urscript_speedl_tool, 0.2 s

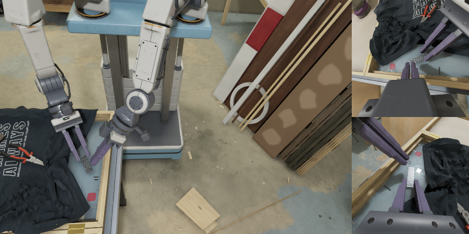R -229 682 379, 40 69 -60, -83 0 -55, 20. L -179 650 347, -54 76 -35, -24 26 94, 3. Camera 702, 8 77 63, 99 -10 0

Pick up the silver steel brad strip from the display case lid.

speedl(in_tool([-0.008, -0.014, -0.009, 0.00, 0.00, 0.00]), a=5) # right
rq_move(196) # right
speedl(in_tool([0.006, 0.021, 0.013, -0.23, -0.42, 0.01]), a=5) # left
rq_move(207) # left
